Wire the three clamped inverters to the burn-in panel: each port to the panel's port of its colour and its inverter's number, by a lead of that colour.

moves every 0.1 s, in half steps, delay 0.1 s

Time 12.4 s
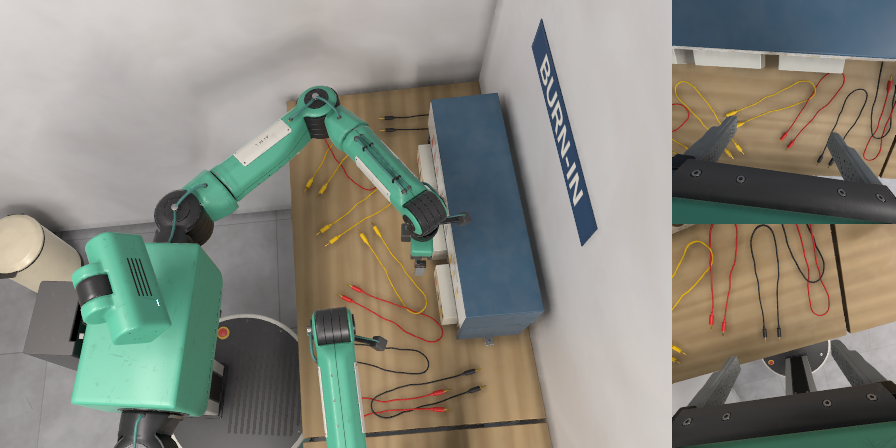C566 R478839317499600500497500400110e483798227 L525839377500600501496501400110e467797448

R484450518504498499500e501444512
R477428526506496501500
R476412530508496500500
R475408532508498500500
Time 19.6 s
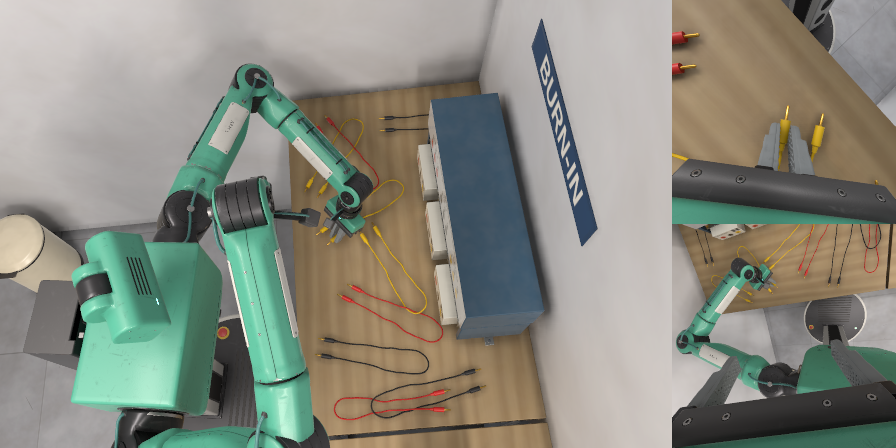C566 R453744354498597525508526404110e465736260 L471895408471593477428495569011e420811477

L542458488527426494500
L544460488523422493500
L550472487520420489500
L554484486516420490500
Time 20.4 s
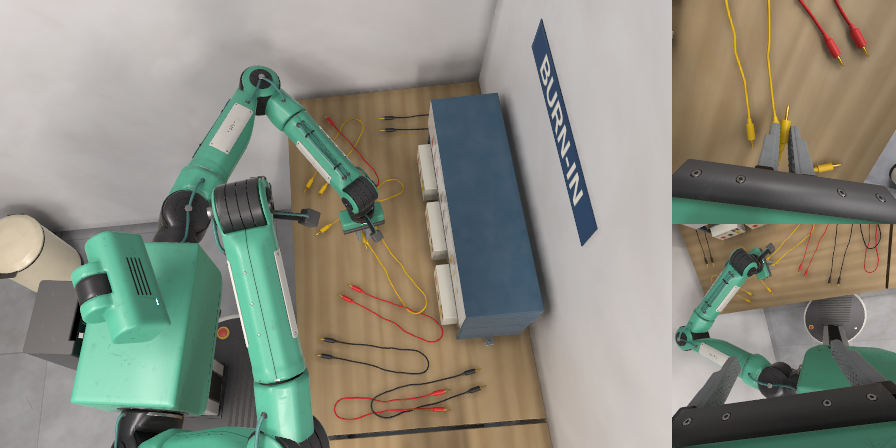C566 R453744354498597525508526404110e465736260 L493885403506599490409501458011e429812474

L560496484498420482500
L560498484494420481500
L558500485489420480500
L558504485487422478500
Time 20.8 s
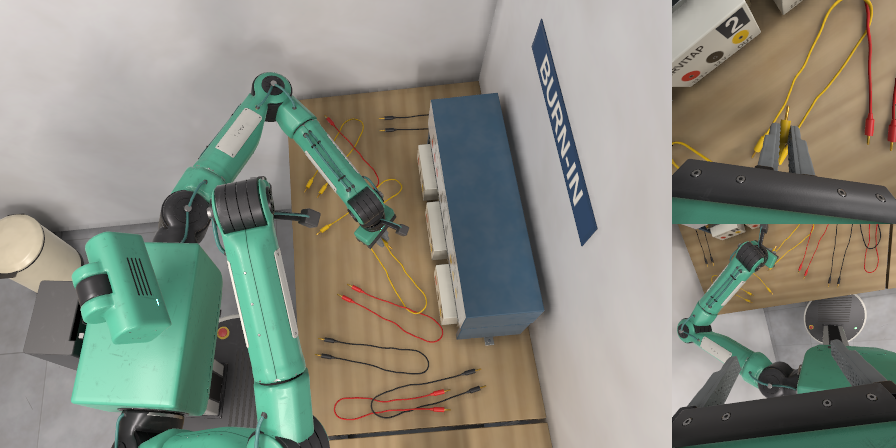C566 R453744354498597525508526404110e465736260 L507885400524597496450509414011e436816470

L555516488487430478500
L552530492485440481500
L545538498488456484500
L537538500491470488500
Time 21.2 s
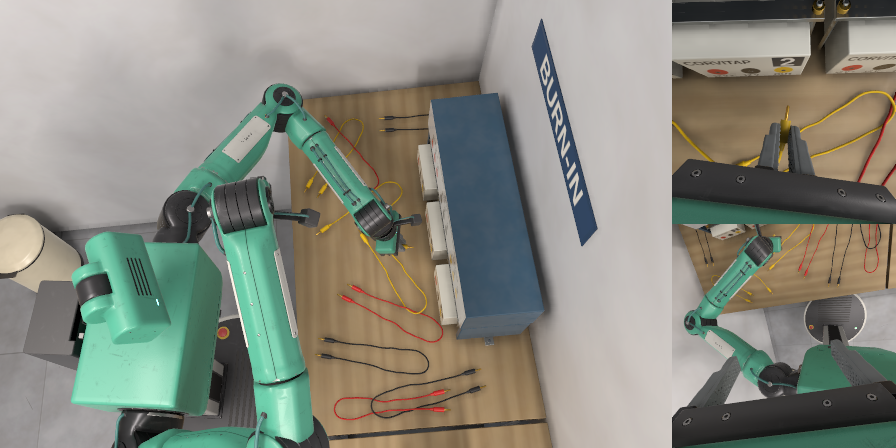C566 R453744354498597525508526404110e465736260 L519890398538592502497503400011e440823466

L524524499494482493500e515514486
L514508499
L508498500
hold
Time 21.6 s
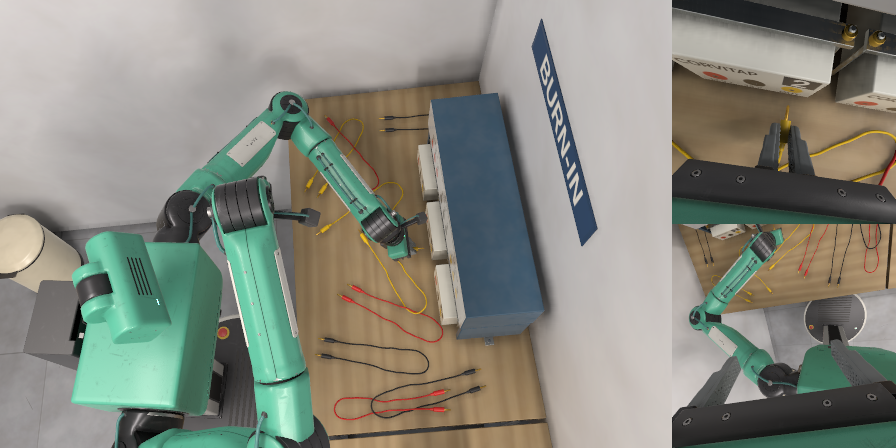C566 R453744354498597525508526404110e465736260 L525895398542591503509500400011e442825464

hold
L496498499
hold
hold
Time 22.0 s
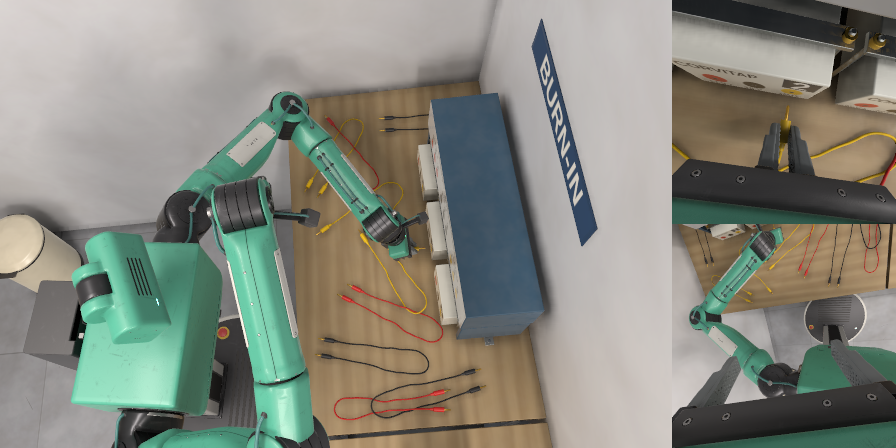C566 R453744354498597525508526404110e465736260 L525895399542591503508500400011e442825464

L497496497
L495496495
hold
hold
hold
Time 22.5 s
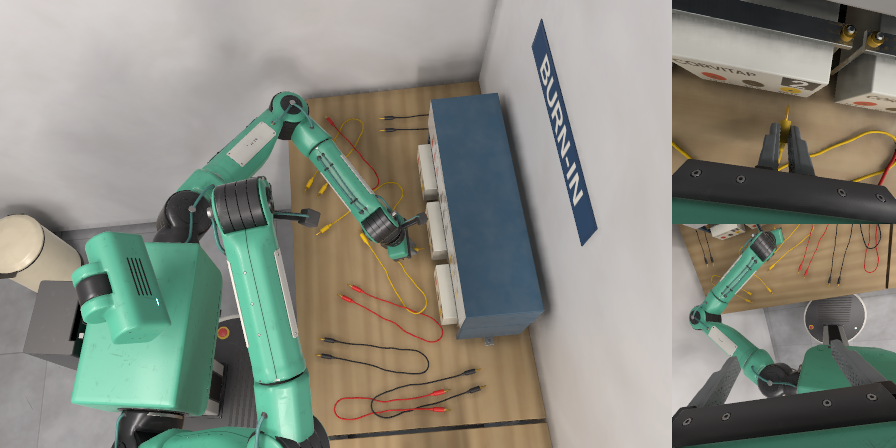C566 R453744354498597525508526404110e465736260 L524895398542591503508500400011e442825464

L510496500
L520496499
L522496499
L518498500
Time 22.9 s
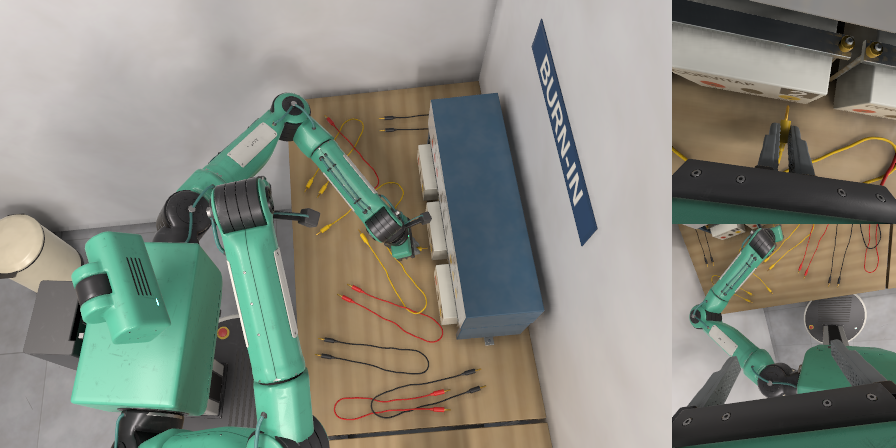C566 R453744354498597525508526404110e465736260 L528895398541591503508500400011e444825463

L518496500
L522496499
L529496500
L533496501
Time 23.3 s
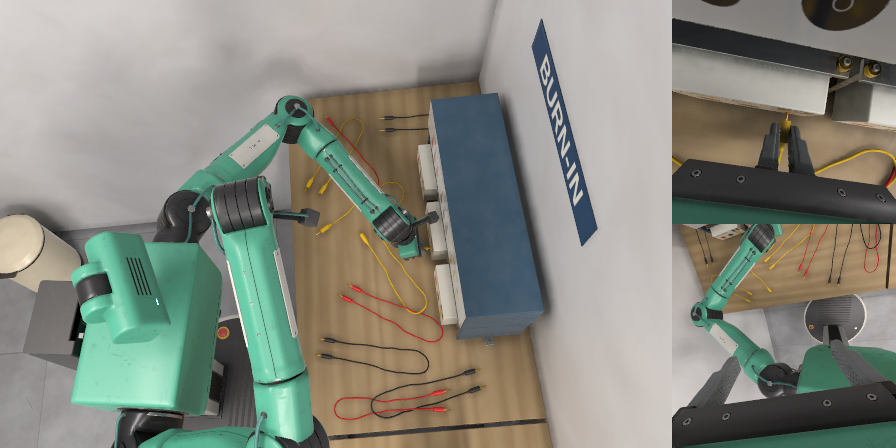C566 R452744354498597525508526404110e465736260 L532895399541591504509500400011e446826461

L527496500
hold
L506496499
L496496499
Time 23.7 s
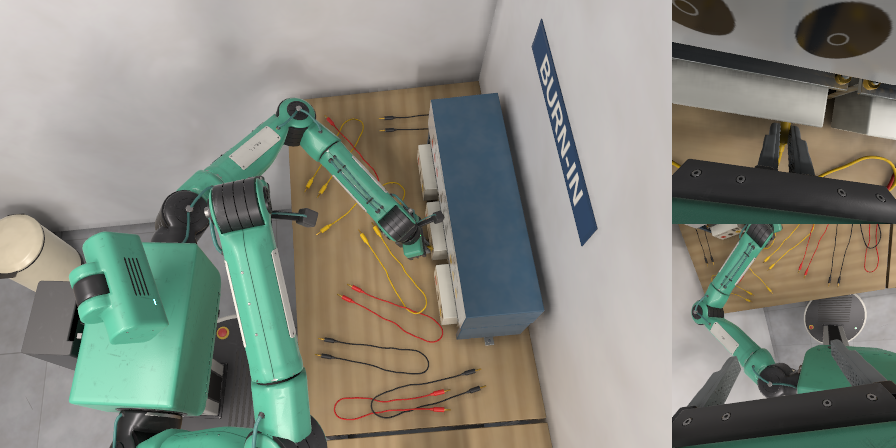C566 R452744354498597525508526404110e465736260 L534895399540592504509500400011e447826460

L493496497
hold
hold
hold
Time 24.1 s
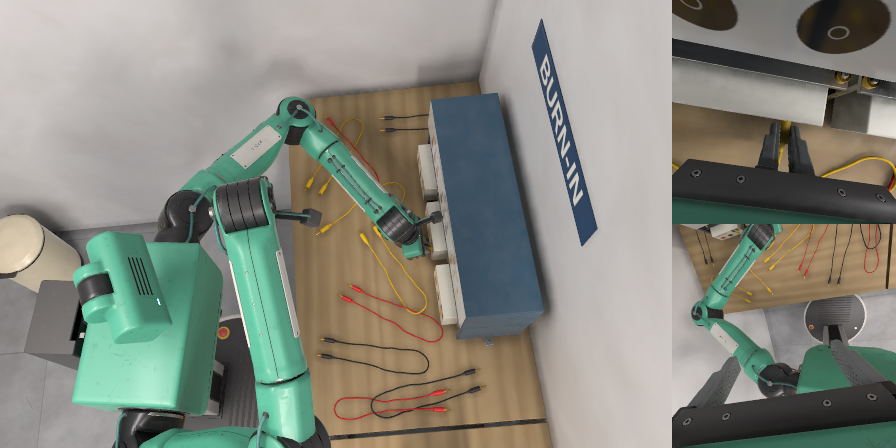C566 R453744354498597525508526404110e465736260 L534895399541591504509500400011e447826461

L495496497500500500517
hold
L495496497
hold
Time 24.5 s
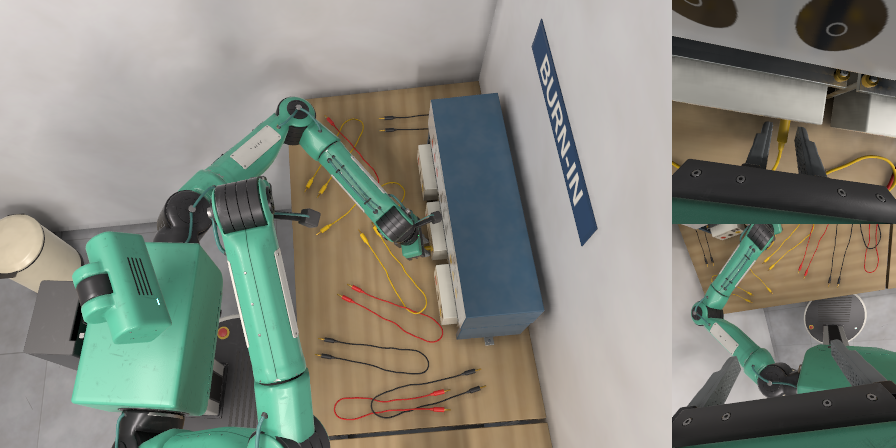C566 R452744354498597526508526404110e465736260 L533895399541591504509500400028e446826461

L498496498
L496490499
L489480498500498500497
L473460500497488503500
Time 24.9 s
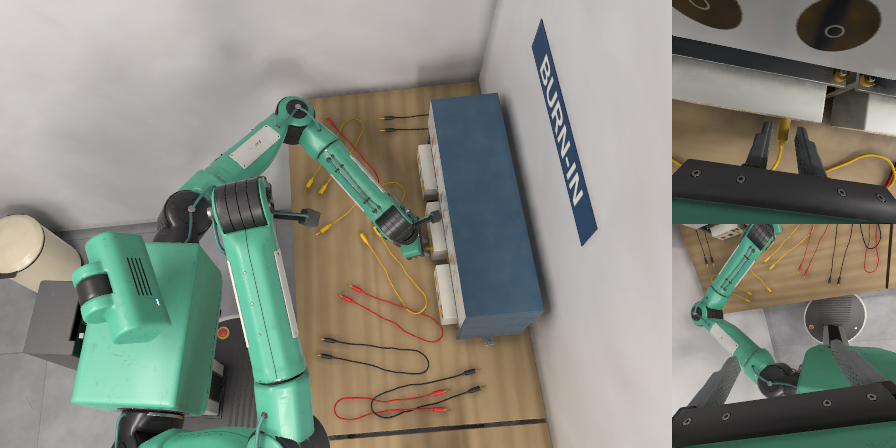C566 R453744354498597525508526404110e465736260 L532893399541591504509500400025e446825462

L456446506494474508497e488472517
L443448529490460510500
L437462555489452513500
L435480583489446515500
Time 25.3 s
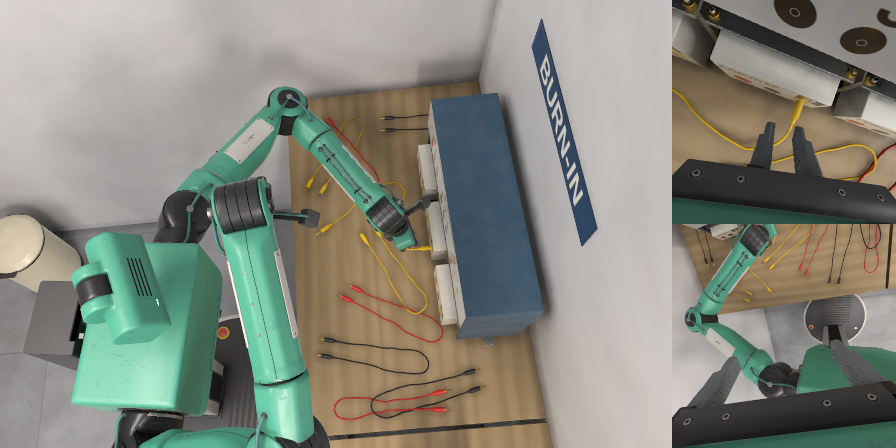C566 R453744354498597526508526404110e465736260 L521883405534594508536495407022e439819468

L437494601491446514500
L439498608493446514500
L439498610497446513500
L441496610498446511500
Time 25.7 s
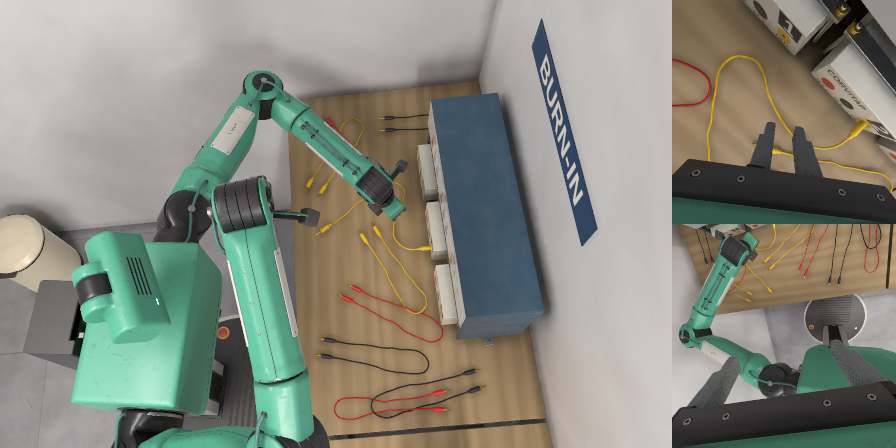C566 R453744354498597525508526404110e465736260 L508882428520597513571495429022e424813476

L440498608500446508500
L440498608502446508500
L439498608502446508500
L439498608504446507500
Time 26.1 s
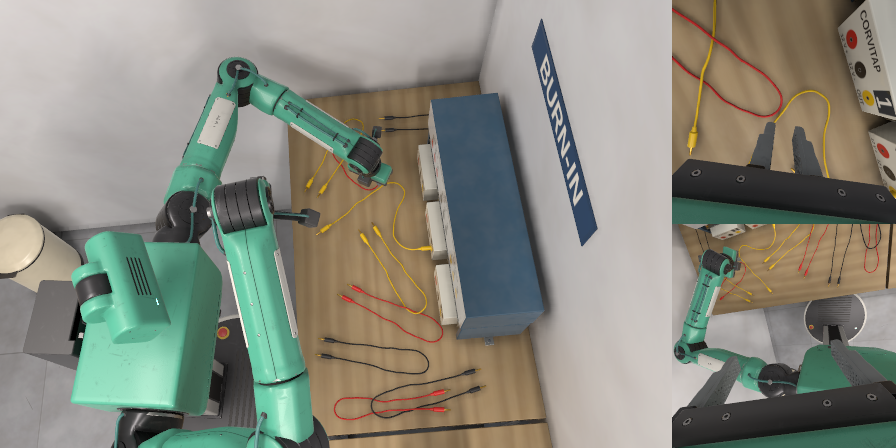C566 R453744354498597526508526404110e465736260 L495882452507598519593500464022e410806480

L440498608508446506500
L439498608510444506500
L439498608512446506500
L439498608513448505500
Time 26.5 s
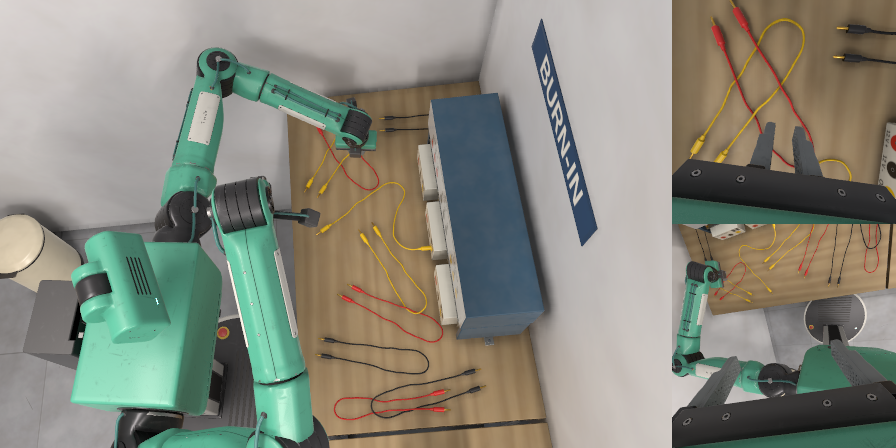C566 R453744354498597526508526404110e465736260 L482882476494597525600505505022e400799481

L440498608515446503500
L442500606516446500500
L443506601516448500500
L453520582516454500500
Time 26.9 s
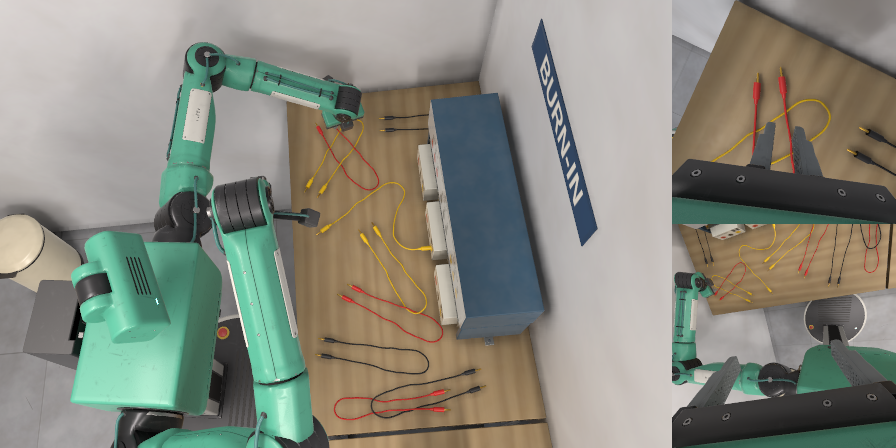C566 R453744354498597526508526404110e465736260 L470883500481593531590504544022e394795482

L464534559516464500500
L480534531511478502500
L492526510504490501500
L498512498502498500500
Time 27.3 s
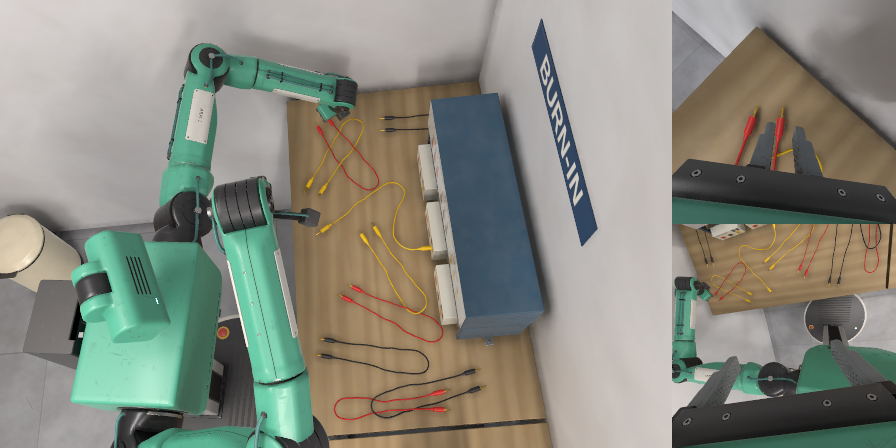C566 R453744354498597525508526404110e465736259 L465890509474591533580500561022e397797482

hold
hold
L498498498
hold
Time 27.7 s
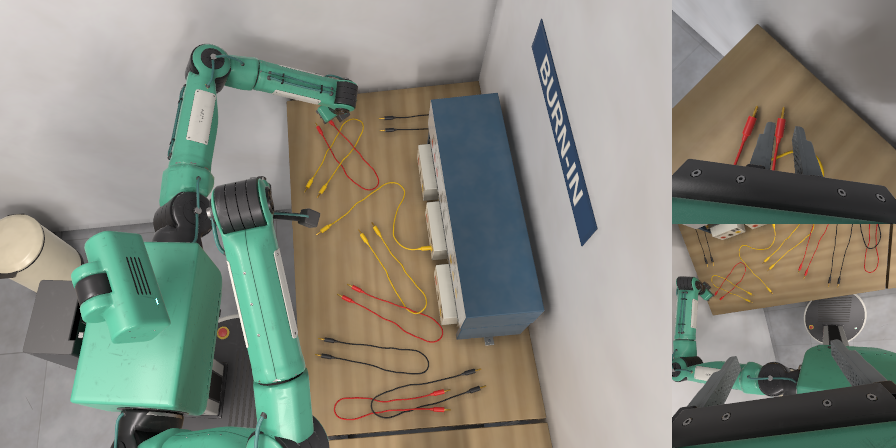C566 R452744354498597526508526404110e465736259 L465891509474591534580500560022e397797482

hold
L500498498
hold
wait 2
L495510497
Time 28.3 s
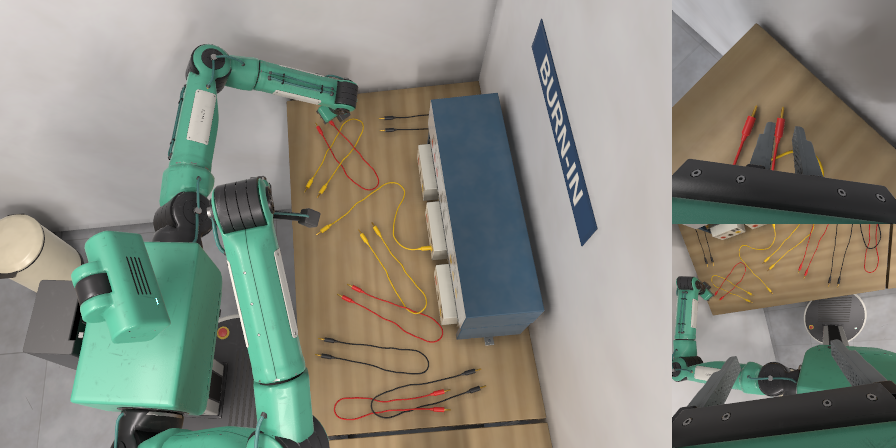C566 R453744354498597525508526404110e465736259 L465891509474591534580500560022e397798482

L493524497
L493536497
L496540499
L498530498
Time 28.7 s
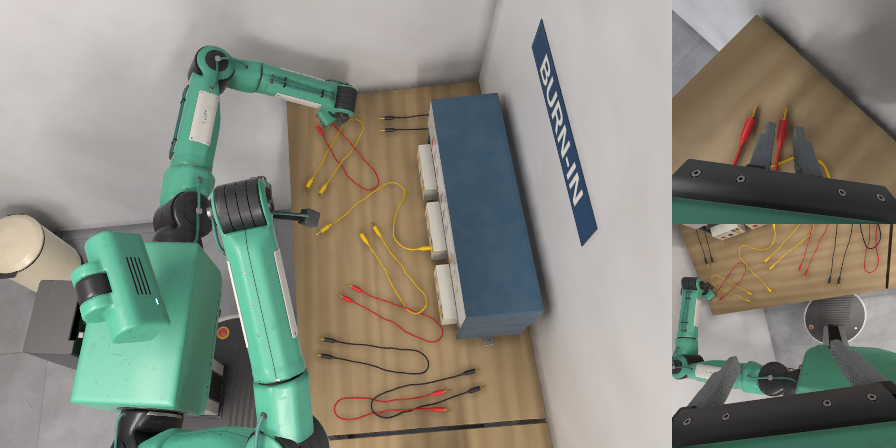C566 R453744354498597525508526404110e465736259 L464899509474591534580500560022e399800481

L496516499500500498478
hold
L497500497
hold
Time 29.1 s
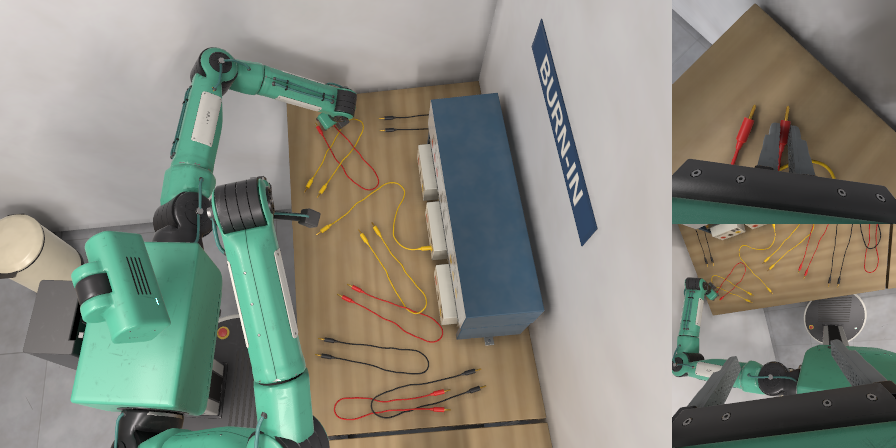C566 R452744354498597526508526404110e465736259 L464901509475591534580500560011e400800481

L500498498
L500492498
L501482496498504500500
L506464490494514501500
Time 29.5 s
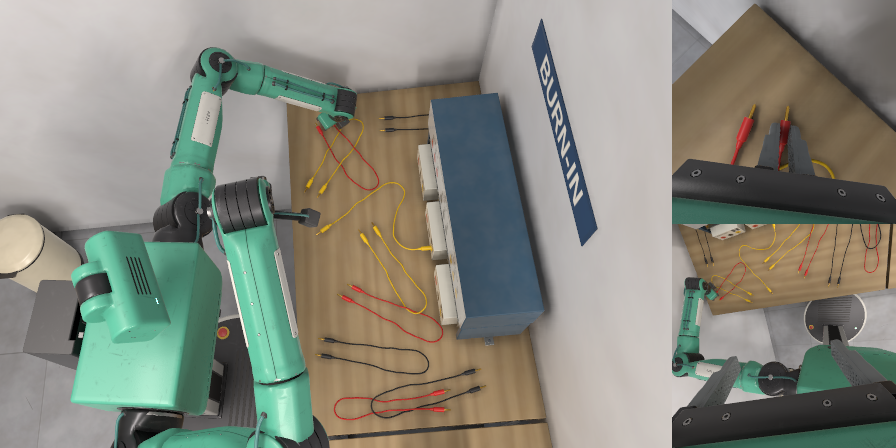C566 R453744354498597525508526404110e465736260 L464900508475591533580500559011e399800481

L514450482490528500500
L528444471483548498500
L540444460479564499500e478488501
L551454452479572497500
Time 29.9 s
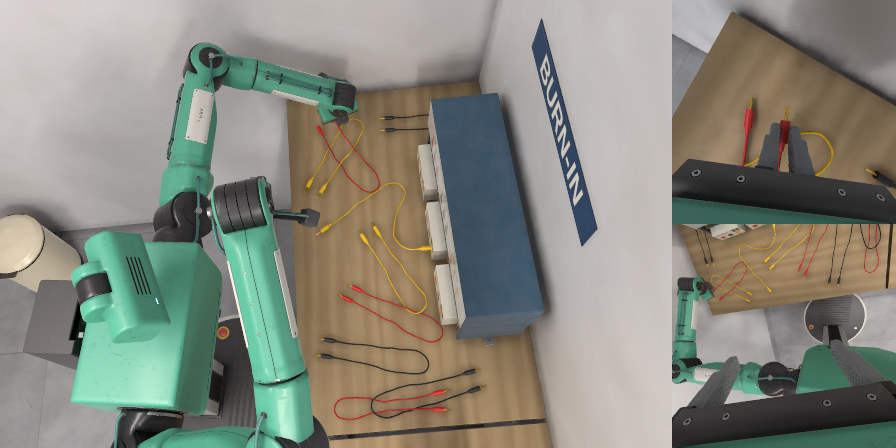C566 R452744354498597525508526404110e465736260 L470889503486595529596505529011e395796482

L557468446481576496500
L562482441484578493500
L567492435490580492500
L567496433494580491500
